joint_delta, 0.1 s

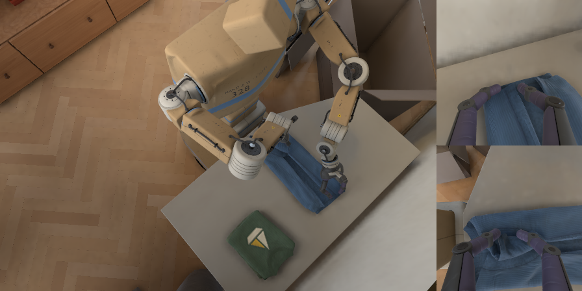R joints 108 -2 -118 112 -42 -6 -154, 294 20 768, 3 32 -95, 100 -9 1, 28, tips 0 -24 145, 0 21 145. L joints 92 -4 -126 65 -30 -26 -127, 610 18 756, 70 -22 -68, -30 -95 0, 29, tips 0 23 145, 0 -22 146. Torso joints 389. Base. Camera 419 -417 1941, -22 17 -96, 65 76 -2

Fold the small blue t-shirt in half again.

R510457506443475554502498t500502501i500499502 L500500500500500500500501t500500500i500499500 B500500500
